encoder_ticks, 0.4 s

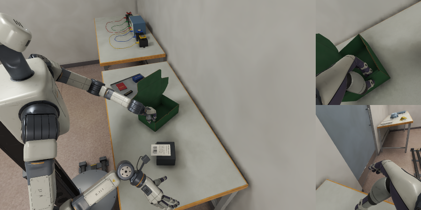R joints -24 34 13 125 -14 -71 127, 439 -495 995, 77 -7 -64, -9 -100 0, 96, tips 15 -12 123, 21 106 124, 4 106 125, -13 107 122, -28 104 102. L joints 44 8 -69 80 7 -84 81, 578 -2 880, 0 0 -100, -95 -30 0, 4, tips 16 -36 124, 24 -55 126, 9 -54 124, -10 -40 59, -21 -40 54. Torso joints 823. Base. Camera 248 -750 1807, 33 65 -69, 89 -45 0
1777,2438,2193,3467,1885,1240,3489,96,15,-12,123,21,106,124,4,106,125,-13,107,122,-28,104,102,2547,2144,1263,2954,2123,1087,2967,4,16,-36,124,24,-55,126,9,-54,124,-10,-40,59,-21,-40,54,823,0,0,2048

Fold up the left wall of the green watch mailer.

1777,2438,2193,3467,1885,1240,3489,96,15,-12,123,21,106,124,4,106,125,-13,107,122,-28,104,102,2534,2283,1242,3094,2195,1211,2808,0,19,-67,108,20,-37,118,5,-41,117,-10,-41,57,-21,-41,52,823,0,0,2048
